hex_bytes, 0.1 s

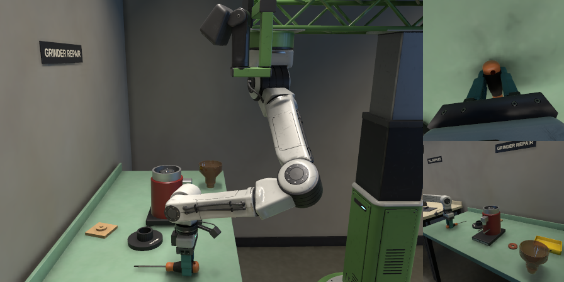R -70 619 903, 0 100 0, -10 0 -99, 33. Base. Camera 640, 0 24 97, 100 0 0

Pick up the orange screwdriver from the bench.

7EF7ED7157FF7FD83AAFA800800800
